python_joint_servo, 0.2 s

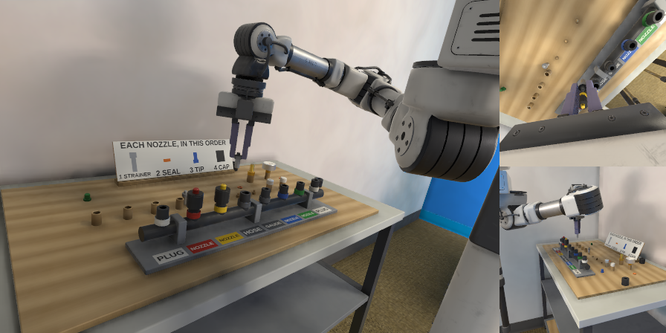R joints 45 99 -73 130 -73 97 -55, 567 126 164, 1 0 -100, -61 -79 -1, 15. Torso joints 588. Base. Camera 76 496 312, 74 -61 -28, -60 -79 14
arm.servo_j([0.792, 1.727, -1.277, 2.268, -1.268, 1.688, -0.962])
arm.gripper.move(0.015)
torso.move(0.588)
base.move(0.000, 0.000, 0.000)

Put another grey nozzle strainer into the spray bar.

arm.servo_j([1.002, 1.707, -1.235, 2.381, -1.238, 1.701, -1.076])
arm.gripper.move(0.011)
torso.move(0.586)
